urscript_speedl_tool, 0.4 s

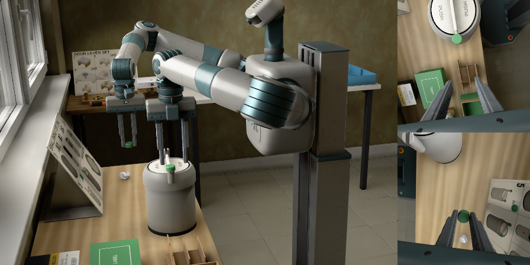R -266 586 1703, 0 100 0, -99 0 -15, 27. L -88 505 1320, -1 100 0, 99 1 14, 52. Base. Camera 804, -1 31 95, 100 4 0

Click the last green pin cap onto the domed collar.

speedl(in_tool([0.163, -0.144, -0.106, 0.00, 0.00, 0.00]), a=5) # right
rq_move(220) # right
speedl(in_tool([-0.149, 0.002, -0.025, 0.00, 0.00, 0.00]), a=5) # left
rq_move(151) # left
set_base([0.000, 0.000, 0.000])
